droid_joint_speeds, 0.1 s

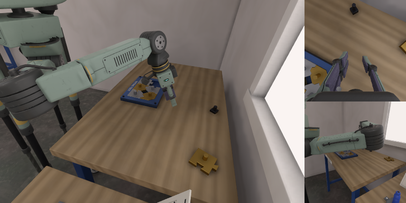R joints 41 101 -76 113 -87 80 -144, 709 187 96, 28 25 -93, 63 -77 -1, 40. Torso joints 617. Base. Camera 892 -337 461, -38 73 -57, 87 49 5

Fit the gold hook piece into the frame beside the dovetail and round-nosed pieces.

[0.09, -0.01, -0.09, -0.43, -0.07, 0.00, -0.14, 0.66, 0.000, 0.000, 0.000, 0.00]
